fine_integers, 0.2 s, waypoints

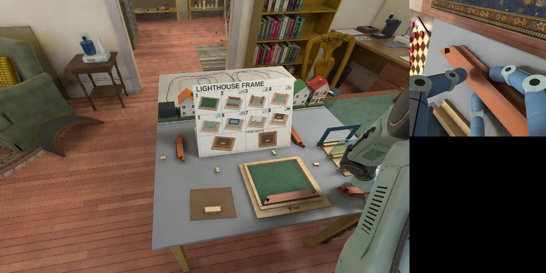R 266 -494 27, -15 -66 -74, 17 72 -68, 35, tips 0 -24 146, 23 12 146, -22 12 146. Base. Camera 53 197 659, 69 -11 -72, -17 -99 0
26606,-49421,2660,-3300,-28369,11066,3459,0,-2448,14634,2306,1228,14627,-2214,1221,14650,0,0,0

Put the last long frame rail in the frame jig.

26596,-49424,2678,-3300,-28371,11067,2992,0,-1367,14714,2442,1427,14672,-2329,1379,14717,0,-15,-1
